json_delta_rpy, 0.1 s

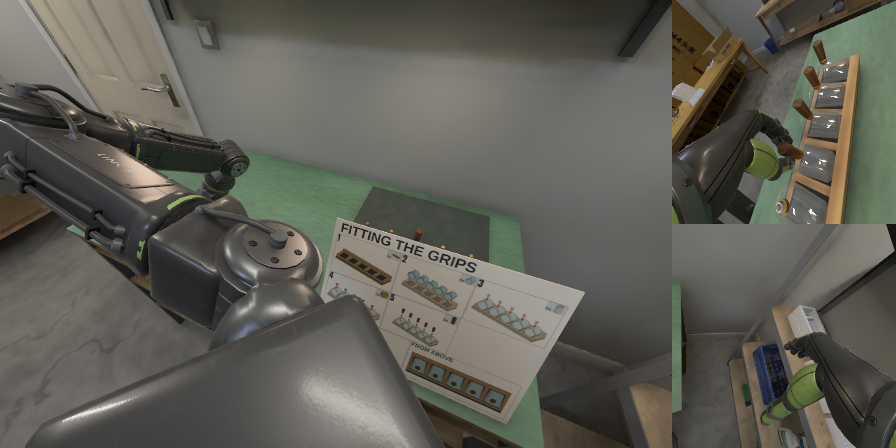R 505 -190 505, 0 0 -100, 100 0 0, 96, tips 15 -12 123, 21 106 124, 4 106 125, -13 107 122, -28 104 102. L -71 638 132, -1 3 -100, 99 -10 -2, 14, tips 14 -33 124, 24 -62 125, 6 -60 125, -10 -43 56, -22 -41 51. Base. Head 66 46. Camera 53 75 616, 28 63 -72, 91 -41 0

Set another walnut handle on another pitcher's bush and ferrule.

{"left": {"grip": 0.19, "thumb": {"thumb_x": 0.1, "thumb_y": 2.4, "thumb_z": 0.0}, "index": {"index_x": 0.3, "index_y": -2.2, "index_z": 0.0}, "middle": {"middle_x": -0.7, "middle_y": -2.4, "middle_z": 0.0}}}
